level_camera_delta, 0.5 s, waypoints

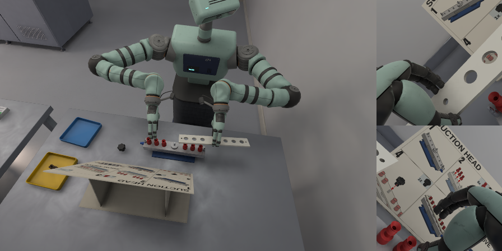R -104 616 401, 1 94 -35, -7 -35 -93, 48, tips 12 9 105, 20 70 106, 6 70 106. L 143 609 370, -2 95 -31, 3 31 95, 42, tips 14 -12 105, 20 -67 105, 6 -67 105. Base. Camera 1611, 5 81 58, 100 -6 0

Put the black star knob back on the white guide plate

R350522527494523505501t500499500i500500500m500500500 L336498518506509501485t501469491i499515498m499515496 B500500500
